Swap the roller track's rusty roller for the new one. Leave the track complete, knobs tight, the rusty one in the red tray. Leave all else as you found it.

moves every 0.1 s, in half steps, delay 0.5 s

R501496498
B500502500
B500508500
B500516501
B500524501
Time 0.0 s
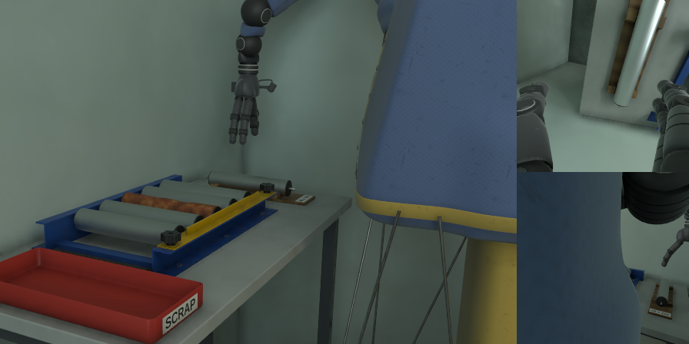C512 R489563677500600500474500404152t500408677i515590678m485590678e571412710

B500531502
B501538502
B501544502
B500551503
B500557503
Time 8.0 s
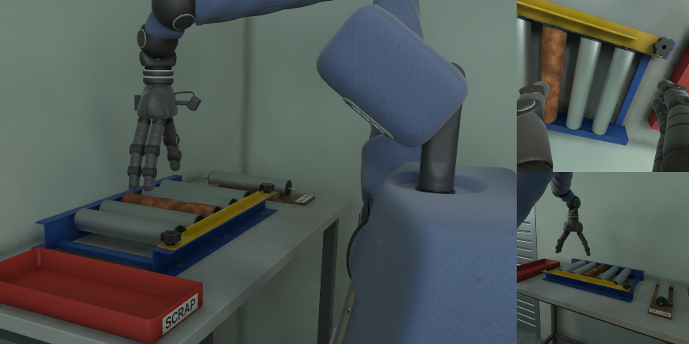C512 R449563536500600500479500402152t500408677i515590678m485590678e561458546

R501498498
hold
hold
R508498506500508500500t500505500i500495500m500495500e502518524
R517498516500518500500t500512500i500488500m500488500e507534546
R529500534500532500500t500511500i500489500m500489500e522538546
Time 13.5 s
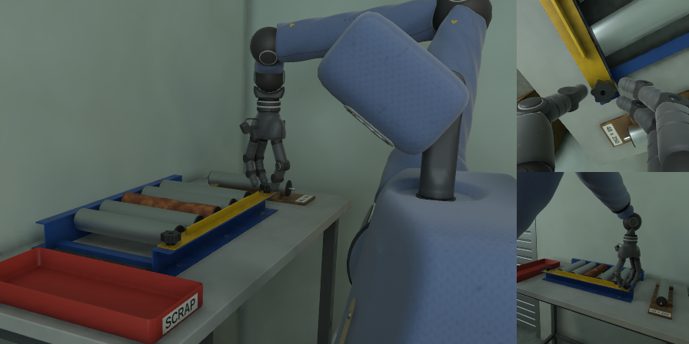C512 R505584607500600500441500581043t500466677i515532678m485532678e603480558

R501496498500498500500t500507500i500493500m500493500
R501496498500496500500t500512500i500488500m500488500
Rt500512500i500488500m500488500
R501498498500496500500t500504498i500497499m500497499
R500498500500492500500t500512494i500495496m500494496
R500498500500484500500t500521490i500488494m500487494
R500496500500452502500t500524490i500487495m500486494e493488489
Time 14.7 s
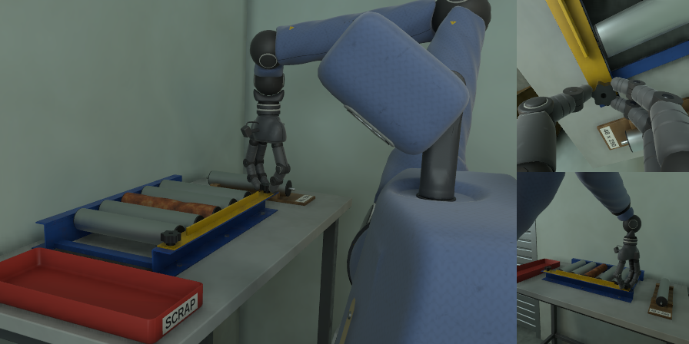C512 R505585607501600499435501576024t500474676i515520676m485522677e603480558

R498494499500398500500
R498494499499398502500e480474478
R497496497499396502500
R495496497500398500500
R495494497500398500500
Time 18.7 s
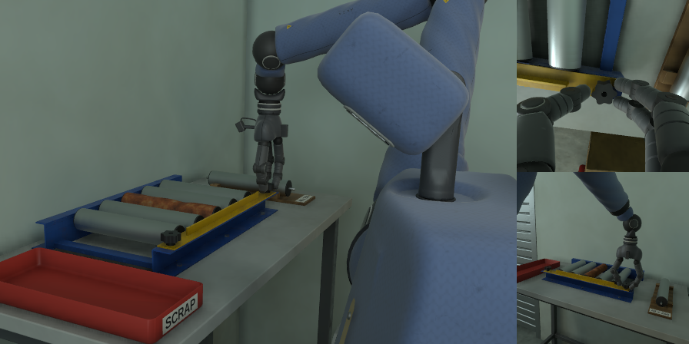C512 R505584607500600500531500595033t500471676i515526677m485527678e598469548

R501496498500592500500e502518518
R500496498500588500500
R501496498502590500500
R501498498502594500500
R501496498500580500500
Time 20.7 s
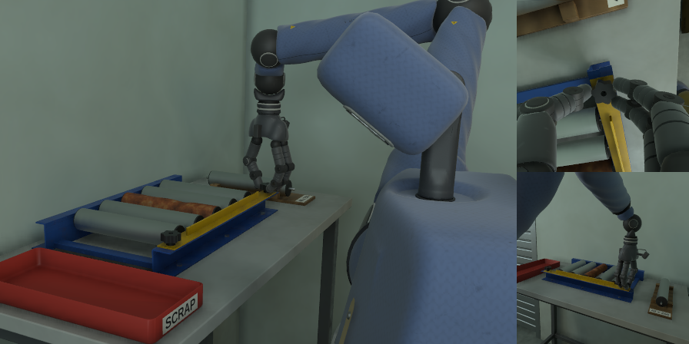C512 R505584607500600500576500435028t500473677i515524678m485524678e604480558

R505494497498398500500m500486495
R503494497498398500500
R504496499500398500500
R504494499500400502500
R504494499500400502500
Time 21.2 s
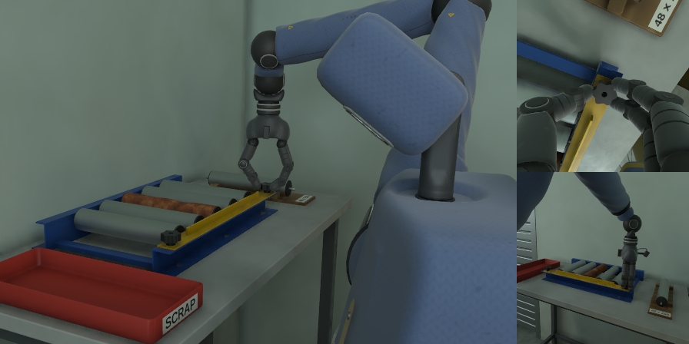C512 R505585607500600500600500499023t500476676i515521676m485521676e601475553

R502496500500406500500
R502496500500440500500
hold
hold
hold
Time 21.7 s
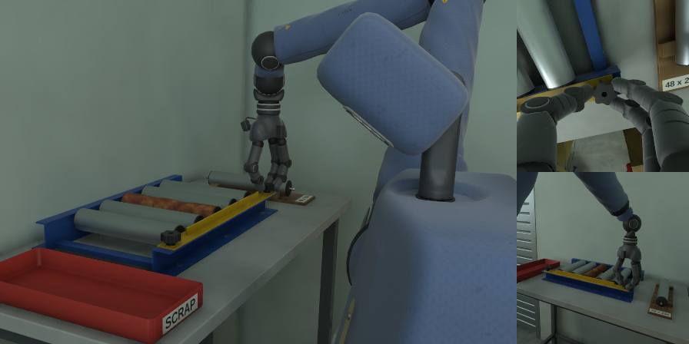C512 R505585607500600500561500580023t500475676i515521677m485520677e597467546

R502494500500498500500t500513496i500492498m500493498
Rt500501500i500499500m500499500e507514519
R500494500t500499500i500501500m500501500e513522526
R502492500t500498500i500503500m500503500e513522526
R501488498t500498499i500504500m500504500e509520520
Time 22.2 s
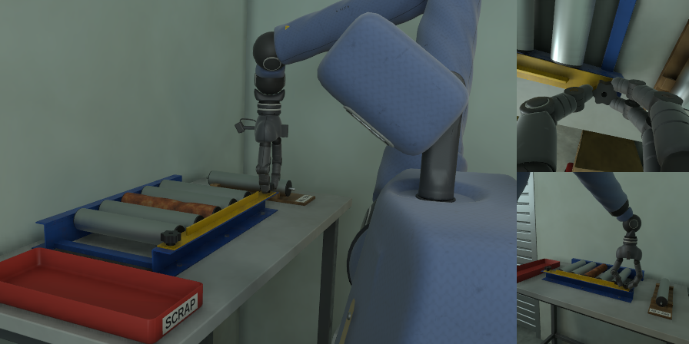C512 R505585607500600500520500598023t500475676i515521677m485520677e594464543

R500480498500502500500t500494499i500507500m500508500e506514515
R498466492500508500500t500493500i500507501m500508501e503504503
R494454483500518500500t500496500i500506501
R487456464500540500500m500504501
R479466450500558500500
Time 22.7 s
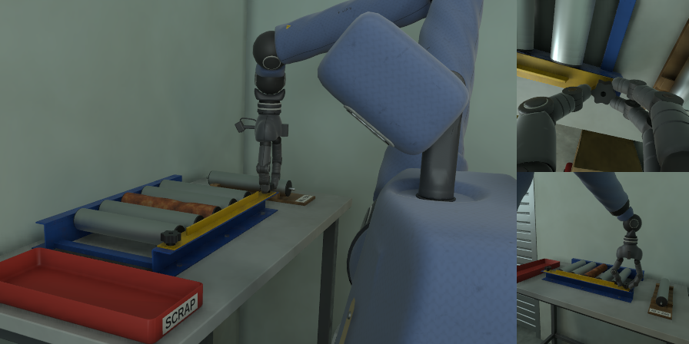C512 R505584607500600500520500598027t500472677i515522677m485521677e596466546

R474482438500572500500i500501500
R473492435500578500500i500501500
R473498433500580500500
R473498433500578500500
R473498433499578502500
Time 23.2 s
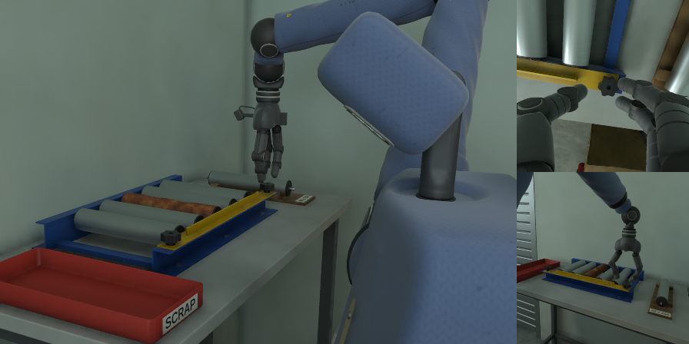C512 R504576603500600500535500594043t500466676i515531678m485531678e598466545

R473498435499576502500
R473498435498578500500
R474498437500578500500
R473500435500578500500
R475498434499576502500
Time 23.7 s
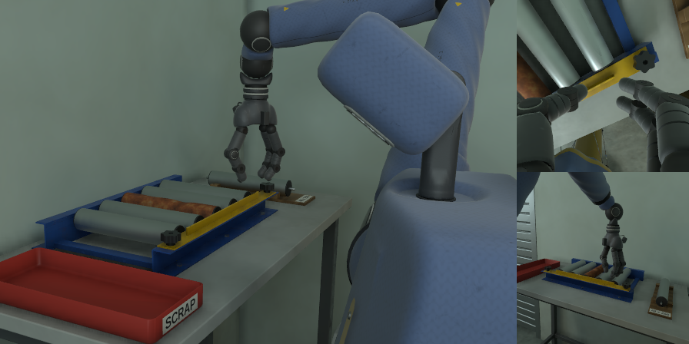C512 R496574587500600500587500549044t500466676i515532678m485532678e600470548

R476498436499574502500
R476498438498574500500
R474498438498576500500
R474498438498574500500
R474498438498574500500
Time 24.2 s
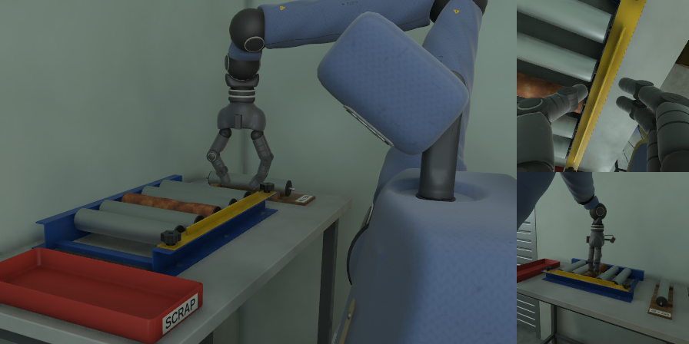C512 R489574571500600501599500486044t500466676i515532678m485532678e598474554

R474498438500574502500
R476500436500574502500
R476498436499576502500
R474498437498574500500
R474498437498574500500
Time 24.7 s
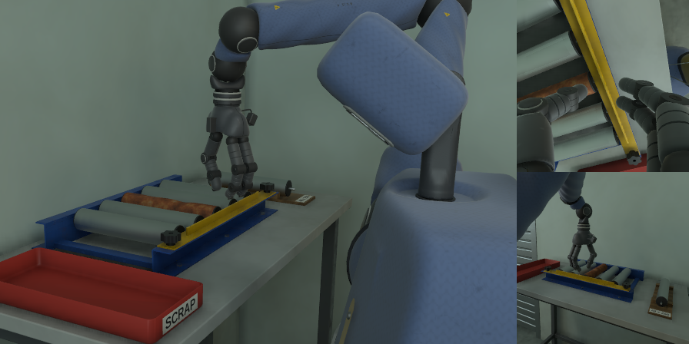C512 R481574553500600501561500421044t500466676i515532678m485532678e592475558

R474498437498576500500e459508519
R476498438499576502500e461510518
R474500438499574502500e458506515
R474498437499574502500e453508516
R474498438498574500500e448516522
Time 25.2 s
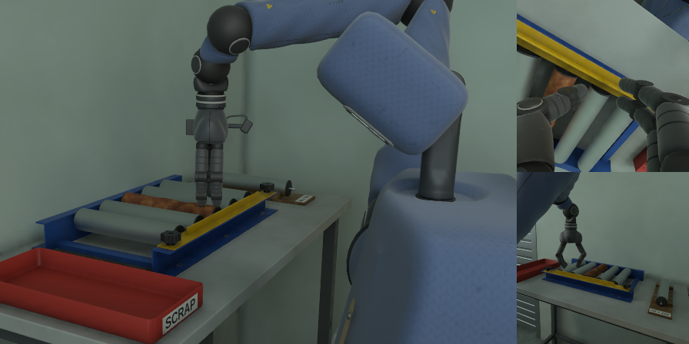C512 R474575537500600501497501400044t500466676i515532678m485532678e582473558

R474498438498576500500e448512515
R474498438498574500500e453500502
R476498436499574502500e455492493
R481498449499558502500e466496496
R487498466498540500500
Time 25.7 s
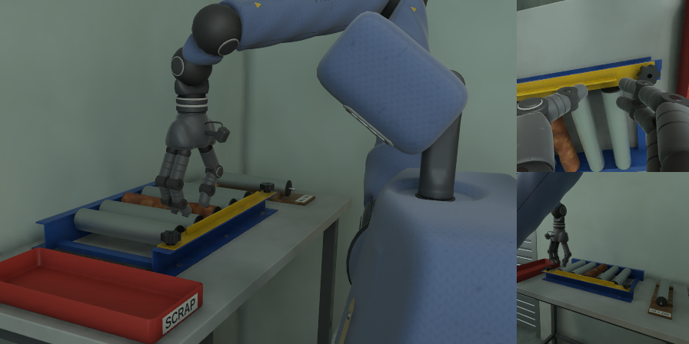C512 R467575522500600501439501421044t500466676i515532678m485532678e569472560

R496498484498520500500
hold
hold
hold
R501502498
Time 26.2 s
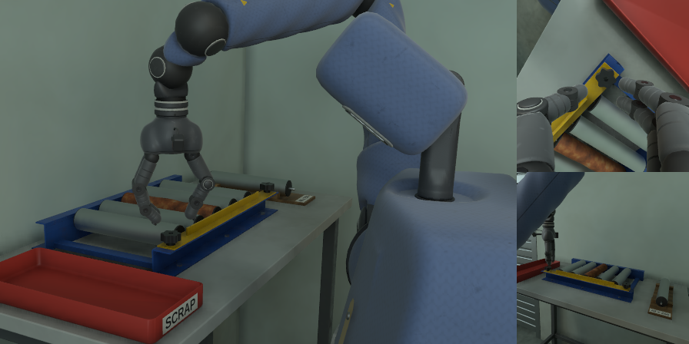C512 R460575506500600501403501477044t500466676i515532678m485532678e556470558

R501508498
R503518497
R505524497
R505524497
R503522497
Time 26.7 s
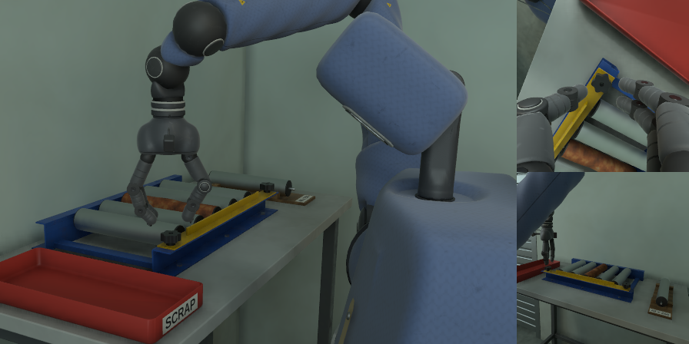C512 R459575503500600500401500490044t500466676i515532678m485532678e555470558

R501518498
R501514498
R501508498
R503504497
hold
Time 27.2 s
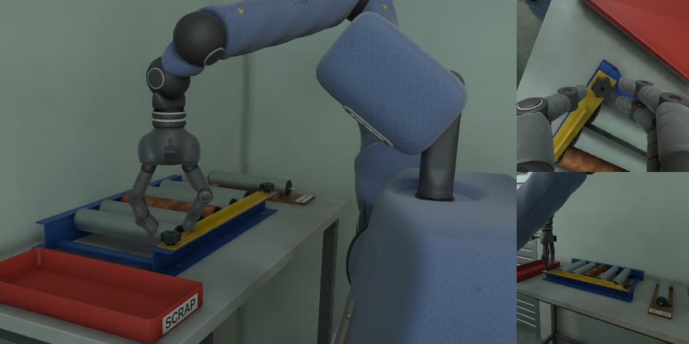C512 R460580503500600500401501489044t500466676i515532678m485532678e553471560

R501500498
hold
hold
Rt500504500i500496500m500496500
R501496498500498500500t500511500i500488500m500488500
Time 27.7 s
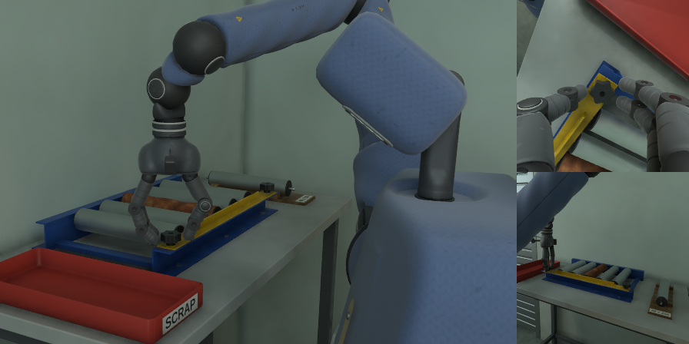C512 R460584503500600500401500489044t500466676i515532678m485532678e551473561

R501496498500496500500t500511500m500488500
R501498498500496500500t500501500i500501500m500500499
R500498498500492500500t500504498i500500499m500500499
R500498498500484500500t500514494i500493496m500493496
R501498498500454500500t500523490i500484494m500484494
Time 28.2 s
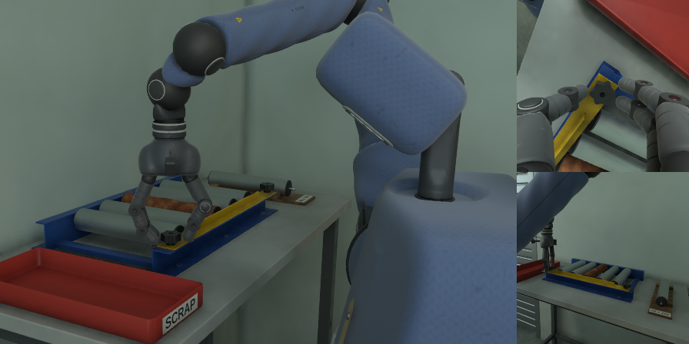C512 R460584503500600500401500489039t500468676i515530678m485530678e551473561

R500496498500424500500t500523491i500486495
R499494496500408500500t500524491i500486496m500484495e503502503
R499494496500404502500
R499496496500404500500i500487496
R499496496500404500500
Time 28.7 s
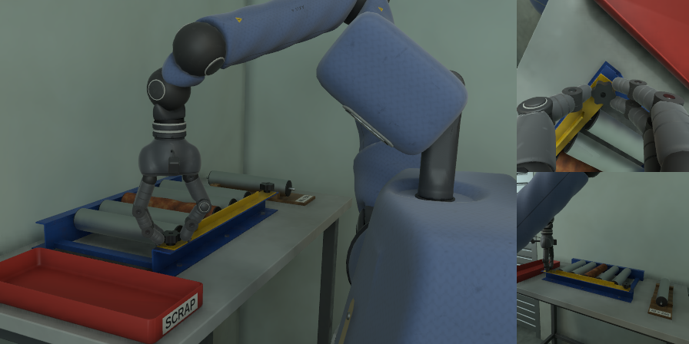C512 R460584503501600500402501482027t500473676i515523677m485522677e551472561

R499496494500404500500
R499496496498404500500
R499496494500402500500
R499496494500402500500
R499496494500402500500e502502501
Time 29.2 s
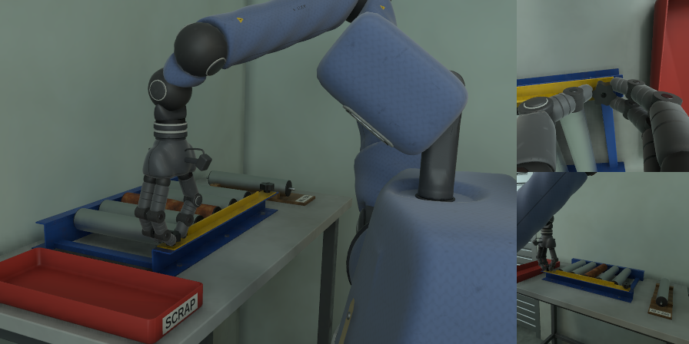C512 R460585503501600501451501413023t500474676i515520676m485520676e552471560

R500496494498404500500
R500496494498404500500
R500496494500404500500
R502496493500406500500
R502496493500402500500
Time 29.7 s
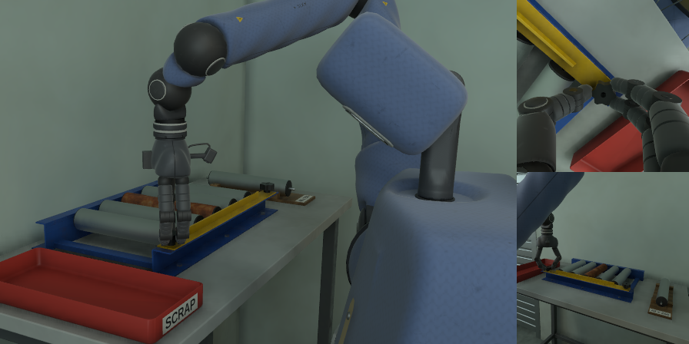C512 R460584503500600500537500407023t500474676i515519676m485520676e553469557

R502496493498402500500
R502496493498404500500e503502505
R502496493500404500500
R505496495500404500500
R505496495500404500500
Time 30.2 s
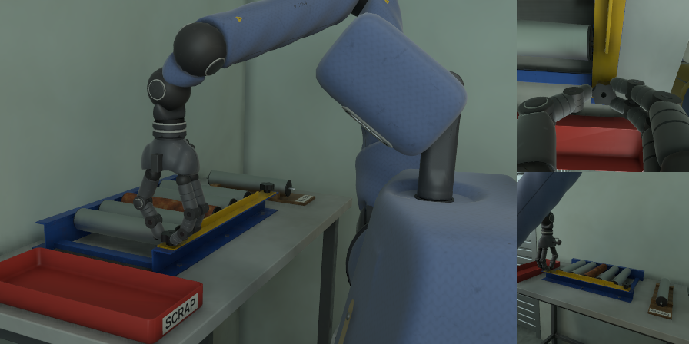C512 R460584503500600500595500469023t500474676i515520676m485520677e554468556

R505496495498404500500
R505496495498404500500
R503496497500404500500e502502501
R503496497500404500500e499510511
R503496497500404500500e491526531
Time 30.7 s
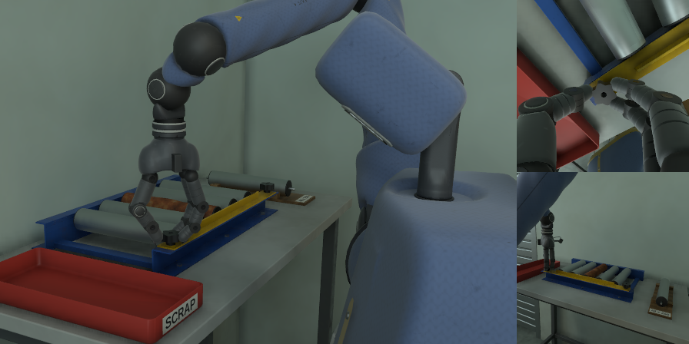C512 R459584503500600500584500554023t500474676i515520676m485520677e555466554

R503496497500404500500
R504496499500404500500e498508509
R503496497500404500500
R502496500500404498500
R502496500500416498500
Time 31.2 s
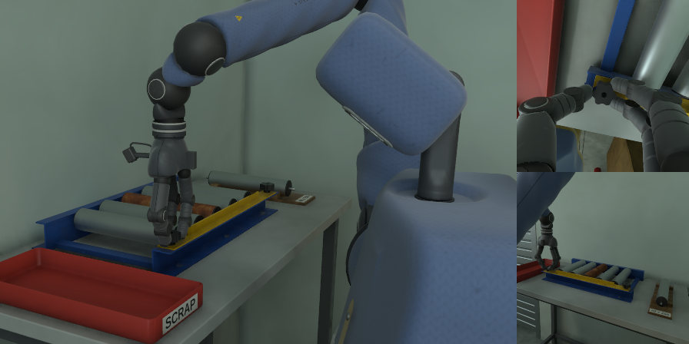C512 R459584503500600500521500598023t500475676i515520676m485521677e555466553

R502496500500452500500
hold
hold
R500496498500504500500t500521491i500487495m500486494e496514516
R500496498500508500500t500510497i500494498m500493498e492522525
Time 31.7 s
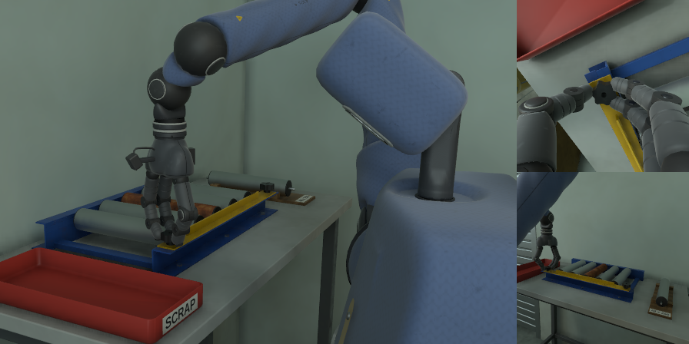C512 R460584503501600500432500573023t500475676i515520676m485520677e554467555

Rt500499500i500501500m500500501e490522527
Rt500499500i500502500m500502500e491520523
R501498498500504500500t500498500i500503500m500503500
R501498498500514500500t500497499i500504500m500504499e494516516
R501496498500546500500t500494500i500508501m500509500e484534535
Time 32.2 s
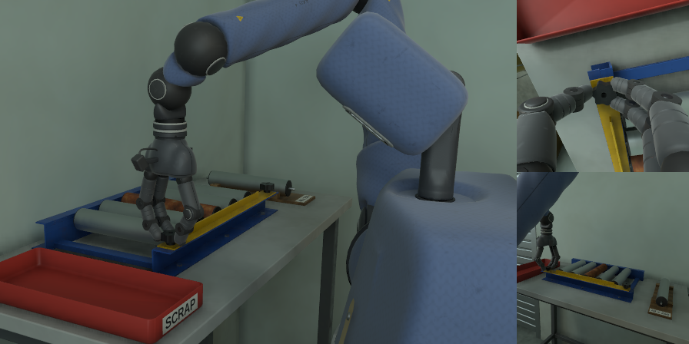C512 R460584503500600500423500564023t500474676i515520676m485521677e555467555

R501498498500578500500i500508501m500508501e483536537
R502500500500592500500t500497501i500507501m500506501
R501498498502594500500
R501496496502596500500e499510511
R501496496500596500500
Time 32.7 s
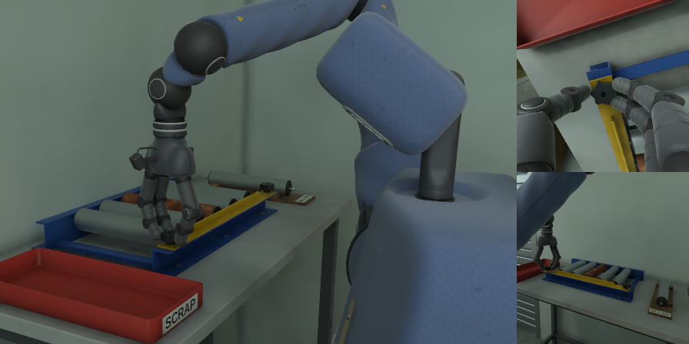C512 R460584503500600500427500569030t500471676i515523677m485524677e553471559

R502498500500594500500
R502498500500594500500e499510511
R501496496502594501500
R501498496502594501500e496512509
R501498498500596500500
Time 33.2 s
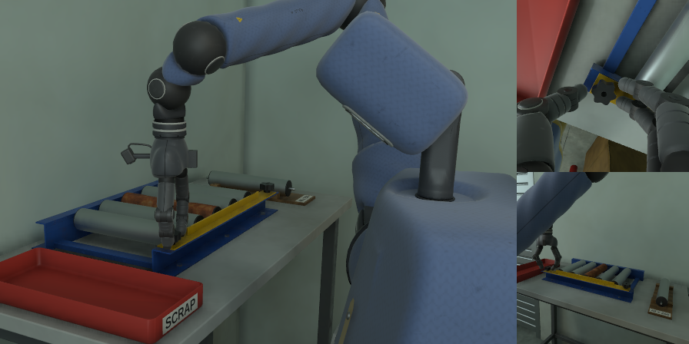C512 R460584503500600500500500600043t500466677i515532678m485532678e550475564

R502498500500596500500
R501496498500594500500
R501496496500594500500e497510511
R501498498500594500500
R501498498502594500500e503496497
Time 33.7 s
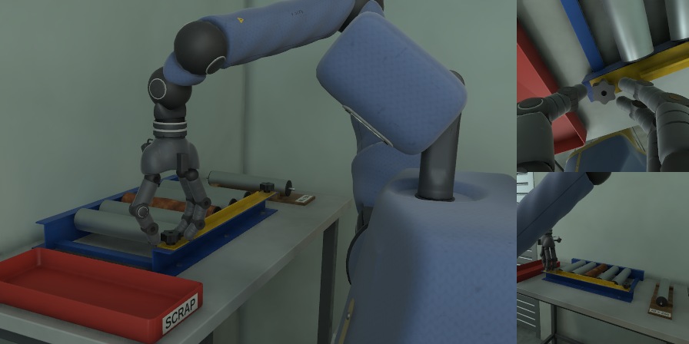C512 R460584503500600500582500557044t500466677i515532678m485532678e549477565

R501498498502596500500
R501496498500594502500
R501498498500594502500
R502498500500594500500
R500498498500594500500e494510510
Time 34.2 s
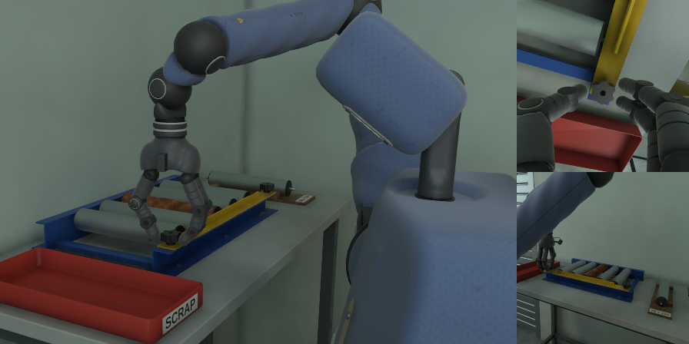C512 R460584503500600499596500472044t500466677i515532678m485532678e549478567

R501498498500594500500
R501498498500596500500
R501496498500594500500e496510509
R501496496500596500500
R501498498500596500500
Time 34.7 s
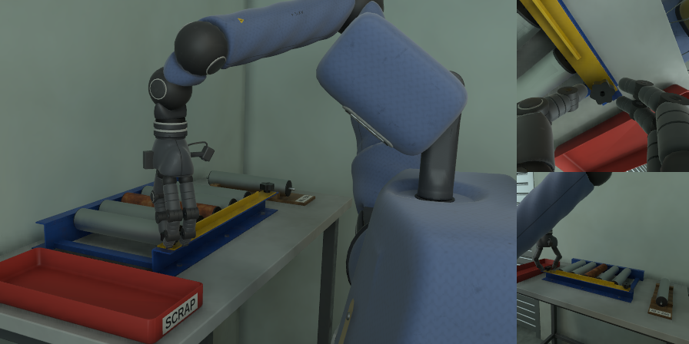C512 R460584503500600500540500408044t500466677i515532678m485532678e549477565

R501498498502594500500e496512509
R501498498502594500500
R501498498500594500500
R501496498500596500500
R501496498500594502500e499512513
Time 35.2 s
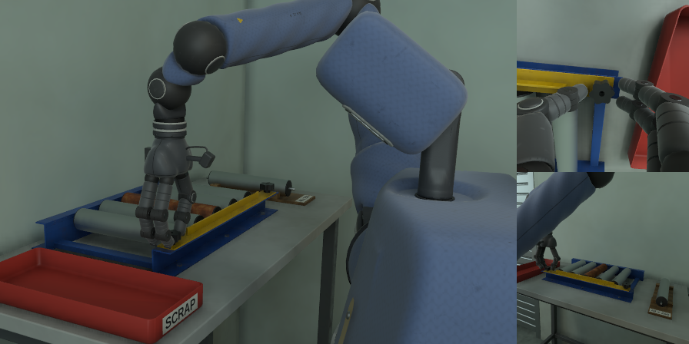C512 R460584503500600500454500411044t500466677i515532678m485532678e548479567

R501498498500592502500
R501498498500564500500
R501498498
R501498498500504500500
hold
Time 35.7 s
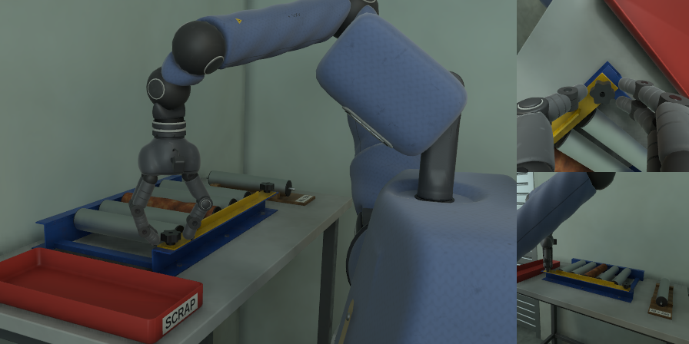C512 R460584503501600500402501479044t500466677i515532678m485532678e547480567

hold
R501496498
Rt500507500i500494501m500494501
R501498498500502500500t500512500i500489501m500489501
R501498498500504500500t500513500i500488500m500488500
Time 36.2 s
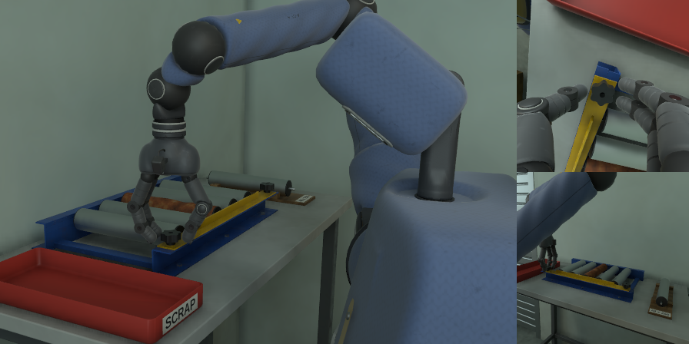C512 R460584503500600500401500516044t500466677i515532678m485532678e547481568

Rt500506498i500495498m500495498
R501496498500496500500t500512494i500493496m500492496
R501498498500490500500t500521490i500487494m500484493
R501496498500476502500t500524489i500485494m500482493
R500494498500444502500t500525489m500481493e503504503
R500494498500416500500t500524490i500486496
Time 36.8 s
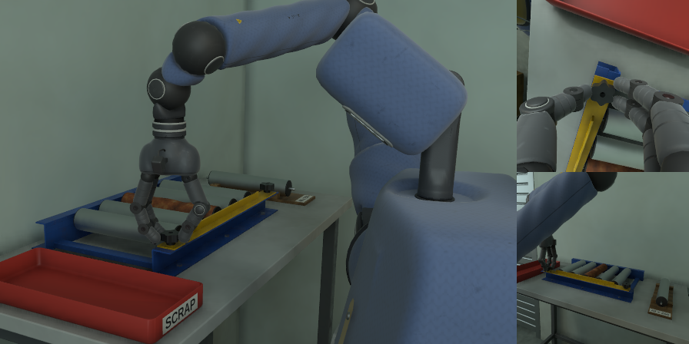C512 R460584503501600500402501517026t500474677i515523679m485524679e547481568

R500494498500404500500
R500494498500404500500i500487496e502500500
R500494498500402500500
R500494498500404500500
R499494496500404500500e501498498
